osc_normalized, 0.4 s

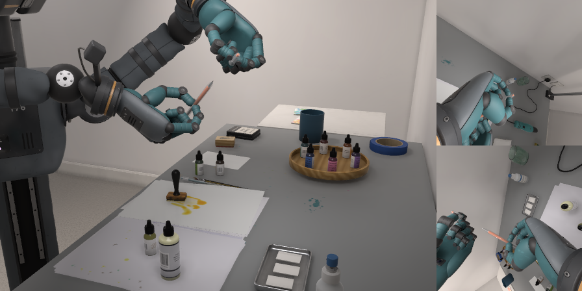R 394 317 289, -20 98 9, 65 20 -74, 0, tips 18 38 105, 19 53 108, 7 44 66, -9 40 59, -20 38 54. L 493 334 373, 72 -49 -50, -23 -84 49, 0, tips 17 -38 105, 19 -56 108, 7 -44 65, -10 -40 58, -21 -38 54. Camera 1082 43 470, -86 39 -33, 41 91 0

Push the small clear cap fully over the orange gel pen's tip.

[0.030, 0.014, 0.036, -0.007, -0.003, 0.004, 1.00, 0.000, 0.000, 0.000, 0.000, 0.000, 0.000, 0.000, 0.000, 0.000, 0.000, 0.000, 0.000, 0.000, 0.000, 0.000, -0.059, -0.030, -0.048, -0.009, -0.016, -0.009, 1.00, 0.000, 0.000, 0.000, 0.000, 0.000, 0.000, 0.000, 0.000, 0.000, 0.000, 0.000, 0.000, 0.000, 0.000, 0.000]
